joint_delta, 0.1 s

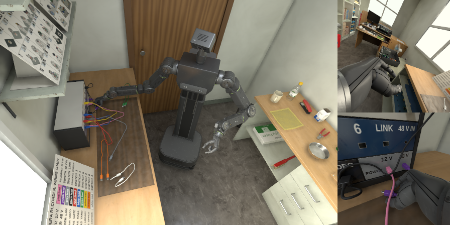R joints -7 25 61 69 20 -36 52, 275 -748 17, 63 -13 -77, -21 -98 0, 13, tips 12 21 104, 13 57 105, 6 36 62, -9 34 56, -18 33 50. L joints -1 47 -22 128 3 -43 125, 501 181 202, 56 -74 -37, -76 -64 11, 13, tips 13 -21 104, 13 -57 105, 5 -36 63, -8 -34 55, -18 -33 50. Torso joints 810. Base. Camera 1190 46 1282, -64 -12 -76, -28 96 8

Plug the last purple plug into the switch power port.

R500499500500500501500495t500504500i500497500m500500500r500500500l500500500 L500500500500500500500501i500500500m500499499r500500500l500500499 B500500500
